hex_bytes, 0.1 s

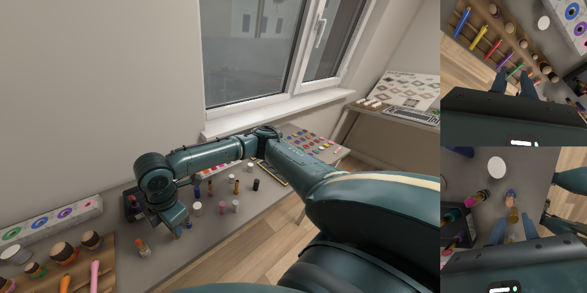R -128 410 204, 0 100 1, 76 1 -65, 35. L -447 307 46, 0 100 1, 44 -1 90, 30. Base. Camera 469, 0 57 82, 100 0 0

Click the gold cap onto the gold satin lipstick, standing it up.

80180085D800800800AF7800800800800800800BAF800800800
